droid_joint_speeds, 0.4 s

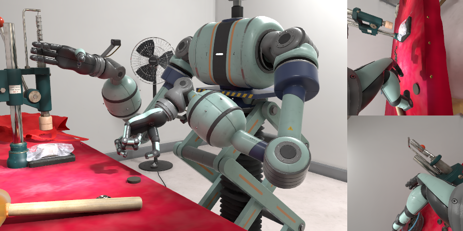R joints 31 13 -23 122 -1 -46 102, 608 -54 311, 58 81 3, 78 -57 25, 96, tips 15 -12 123, 21 106 124, 4 106 125, -13 107 122. L joints 37 28 -57 133 2 -97 6, 480 94 49, 46 43 -78, -72 70 -4, 27, tips 16 -18 106, 16 -76 108, 6 -43 74, -10 -41 66. Torso joints 244. Camera 879 836 297, -56 -81 -16, -82 57 -1

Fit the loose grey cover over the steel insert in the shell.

[0.00, 0.00, 0.00, 0.00, 0.00, 0.00, 0.00, 0.00, 0.000, 0.000, 0.000, 0.000, 0.000, 0.000, 0.000, 0.000, 0.000, 0.000, 0.000, 0.000, 0.00, 0.01, -0.04, -0.04, -0.02, 0.04, -0.05, 0.72, 0.000, 0.000, 0.000, 0.000, 0.000, 0.000, 0.000, 0.000, 0.000, 0.000, 0.000, 0.000, 0.000]
